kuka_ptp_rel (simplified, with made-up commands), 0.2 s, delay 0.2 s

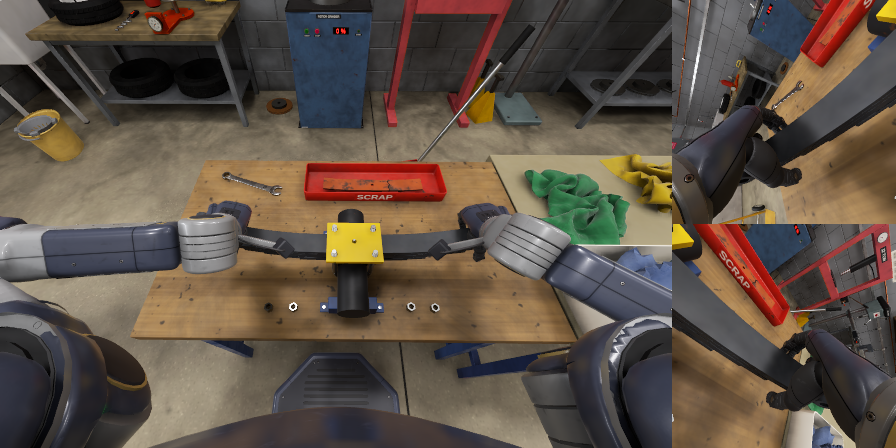R joints 82 74 -102 135 28 -83 49, 384 -300 162, 4 -33 -94, 100 1 4, 64, tips 15 7 124, 24 86 125, 6 87 126, -10 40 65, -22 40 58. L joints 54 85 -106 134 33 -94 76, 389 220 163, 5 34 -94, -100 2 -4, 65, tips 15 -7 124, 24 -87 126, 6 -87 126, -10 -40 65, -22 -40 58. Torso joints 595. Base. Head 0 56. Camera 104 0 644, 56 0 -83, 0 -100 0

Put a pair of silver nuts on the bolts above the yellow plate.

R: PTP_REL {A1 1.30, A2 2.38, A3 8.54, A4 -3.83, A5 12.43, A6 4.26, A7 -8.32}
R: GRIP(64.8)
R: SET_little({little_x 0.2, little_y -0.4, little_z 1.0})
L: PTP_REL {A1 5.54, A2 1.81, A3 8.05, A4 -2.19, A5 8.45, A6 7.24, A7 -9.39}
L: GRIP(64.8)
L: SET_ring({ring_x 0.0, ring_y 0.1, ring_z 1.1})
L: SET_little({little_x 0.5, little_y 0.5, little_z 1.0})
